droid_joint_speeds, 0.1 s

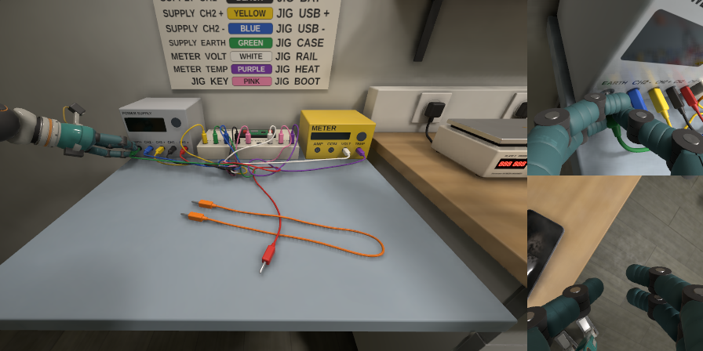R joints 74 84 -58 108 -101 98 -21, 449 -421 231, 14 -31 -94, -51 -84 20, 19, tips 0 -19 146, 12 18 147, -12 17 147. L joints 12 68 -15 66 -49 30 -130, 521 576 40, 83 -23 -51, 1 -90 43, 0, tips 0 6 143, 12 4 141, -12 -12 147. Torso joints 487. Base. Head 24 31. Camera 188 36 268, 78 35 -51, 41 -91 0

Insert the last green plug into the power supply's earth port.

[0.00, -0.01, 0.00, -0.01, 0.00, 0.00, 0.00, 0.85, 0.000, 0.000, 0.000, 0.000, 0.000, 0.000, 0.000, 0.000, 0.000, 0.10, -0.02, -0.05, -0.11, -0.01, 0.06, 0.03, 1.00, 0.000, 0.000, 0.000, 0.000, 0.000, 0.000, 0.000, 0.000, 0.000, 0.000, 0.000, 0.000, 0.00, 0.00, 0.00]
